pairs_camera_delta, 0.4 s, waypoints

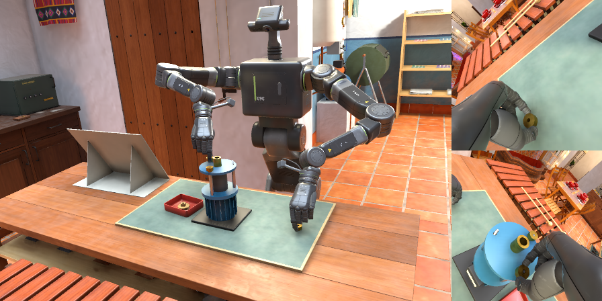R -56 22 1302, 7 94 33, -3 34 -94, 9, tips 15 29 124, 16 62 125, 7 43 70, -10 40 62, -21 39 56. L 237 242 1213, 7 94 33, 47 -32 82, 10, tips 15 -29 124, 16 -65 125, 6 -44 66, -10 -42 59, -21 -40 53. Base. Camera 1519, -7 -94 -33

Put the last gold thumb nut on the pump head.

R: position x=+1 y=+0 z=+0 rotation rx=+3.4 ry=+41.5 rz=+14.4 grip=-9 thumb thumb_x=+2 thumb_y=+19 thumb_z=-6 index index_x=+3 index_y=-18 index_z=-6 middle middle_x=+0 middle_y=+0 middle_z=-4 ring ring_x=+0 ring_y=+0 ring_z=-4 little little_x=+0 little_y=+0 little_z=-3 | L: position x=+0 y=+1 z=+0 grip=-10 thumb thumb_x=+0 thumb_y=-5 thumb_z=-1 index index_x=+1 index_y=+5 index_z=-1 middle middle_x=+0 middle_y=+0 middle_z=+0 ring ring_x=+0 ring_y=+0 ring_z=+0 little little_x=+0 little_y=+0 little_z=+0 | base forward=+0 left=+0 turn_left=+0.0
